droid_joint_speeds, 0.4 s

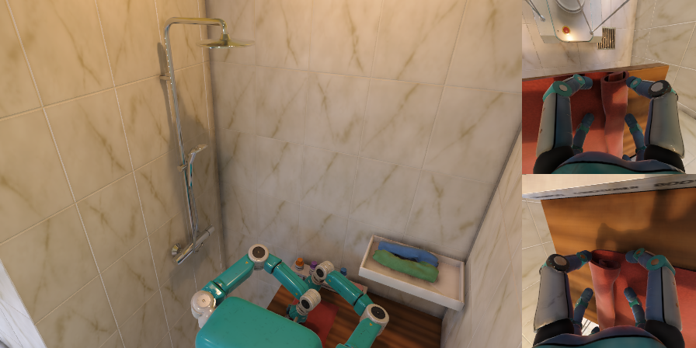R joints 80 33 -61 88 -91 76 23, 494 -8 31, 0 39 -92, -71 -65 -28, 69, tips 0 -40 123, 39 0 123, 0 42 121, -44 0 121. L joints 108 11 -86 97 -75 95 -120, 307 -10 28, 0 37 -93, -70 66 26, 69, tips 0 40 124, 39 0 123, 0 -42 121, -44 0 121. Torso joints 330. Base. Camera -615 -357 1357, 77 42 -49, 47 -88 0

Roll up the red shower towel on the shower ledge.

[0.15, -0.07, -0.09, -0.10, 0.01, 0.21, 0.03, 0.39, 0.000, 0.000, 0.000, 0.000, 0.000, 0.000, 0.000, -0.013, 0.008, 0.024, 0.000, 0.010, -0.04, 0.15, 0.10, 0.18, -0.09, -0.17, 0.05, 0.39, 0.000, 0.000, 0.000, 0.000, 0.000, 0.000, 0.000, 0.013, 0.007, 0.024, 0.000, 0.009, 0.000, 0.000, 0.000, 0.000]
